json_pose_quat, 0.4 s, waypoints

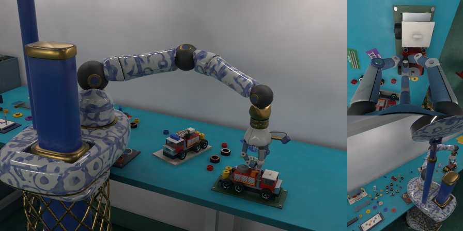R 98 -588 93, 0 -4 -100, -82 57 -2, 6, tips 0 -12 145, 11 8 144, -7 5 142. Base. Camera -1096 -694 757, 87 30 -39, 33 -94 2
{"arm": {"position": [0.098, -0.588, 0.093], "rotation": [0.006, 0.463, -0.886, 0.017], "gripper": 0.006, "thumb": [0.000, -0.012, 0.145], "index": [0.011, 0.008, 0.144], "middle": [-0.007, 0.005, 0.142]}, "base": [0.000, 0.000, 0.000]}

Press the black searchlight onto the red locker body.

{"arm": {"position": [0.097, -0.589, 0.092], "rotation": [0.004, 0.462, -0.887, 0.012], "gripper": 0.008, "thumb": [0.000, -0.013, 0.145], "index": [0.012, 0.008, 0.144], "middle": [-0.008, 0.006, 0.142]}}
